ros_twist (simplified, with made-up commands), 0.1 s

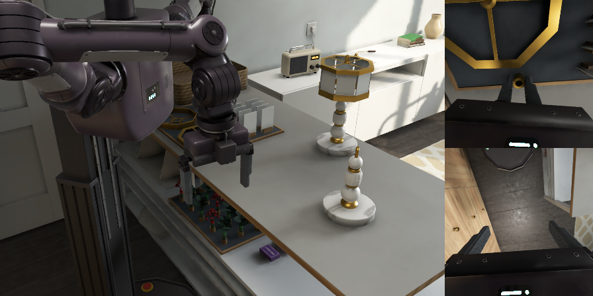R 383 -277 1121, 0 0 -100, 69 72 0, 110. L 135 528 767, 0 -1 -100, 74 67 0, 20. Base. Camera 614 -947 1594, -27 83 -48, 95 31 -1

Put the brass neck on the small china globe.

right_twist: {linear: {x: 0.000, y: 0.000, z: 0.000}, angular: {x: 0.00, y: 0.00, z: 0.00}}
right_gripper: {position: 0.110}
left_twist: {linear: {x: 0.002, y: 0.000, z: 0.005}, angular: {x: 0.00, y: 0.00, z: 0.00}}
left_gripper: {position: 0.000}
cmd_vel: {linear: {x: 0.000, y: 0.000}, angular: {z: 0.00}}
